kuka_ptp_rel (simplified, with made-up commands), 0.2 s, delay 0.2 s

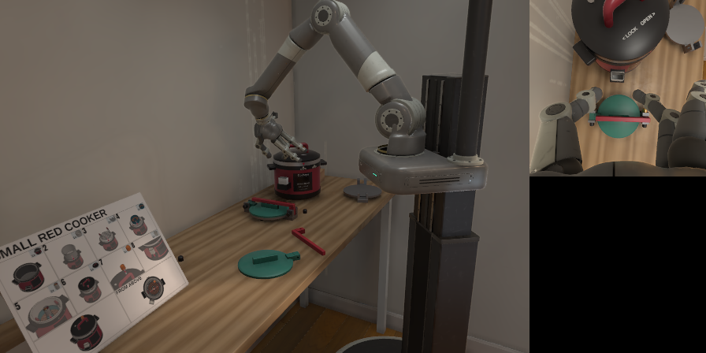R joints 45 32 6 104 -58 59 -170, 397 -450 235, -28 -38 -88, -81 59 1, 52, tips 0 -39 176, 30 122 159, 0 36 178, -30 122 159. Torso joints 894. Base. Camera 553 1142 607, -6 -96 -28, -100 8 -5

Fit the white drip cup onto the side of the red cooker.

END
